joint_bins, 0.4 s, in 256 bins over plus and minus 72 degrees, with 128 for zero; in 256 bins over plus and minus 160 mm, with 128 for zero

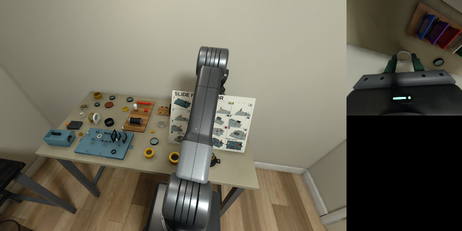R joints 5 67 49 6 55 -34, 768 -102 73, 16 7 -98, -45 89 -1, 41. Torso joints 526. Base. Camera -86 13 751, 70 12 -70, 17 -99 0

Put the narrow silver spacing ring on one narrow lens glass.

128 108 141 128 135 128 72 128 128 128 128
